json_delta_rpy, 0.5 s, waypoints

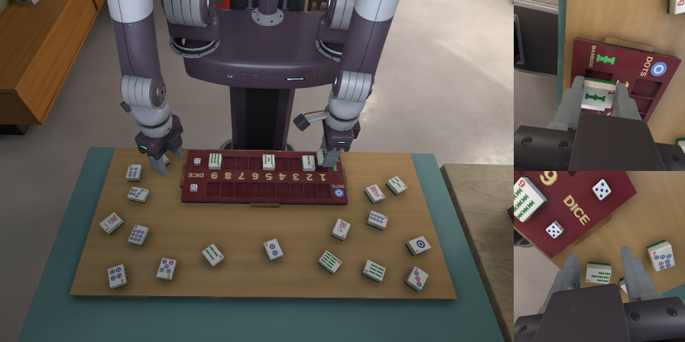R 354 -234 78, 1 1 -100, 89 -45 0, 53. L 326 151 81, 0 0 -100, 100 0 0, 39. Base. Camera 800 -38 710, -56 2 -83, -1 100 3

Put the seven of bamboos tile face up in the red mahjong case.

{"right": {"position": {"x": -32.2, "y": -39.2, "z": -6.7}, "rotation": {"roll": -0.5, "pitch": 0.2, "yaw": -18.1}}, "left": {"position": {"x": 0.0, "y": -0.3, "z": 0.3}, "rotation": {"roll": 0.1, "pitch": 0.0, "yaw": 0.0}, "grip": 0.31}, "base": {"forward": -0.1, "left": 0.1, "turn_left": 0.0}}
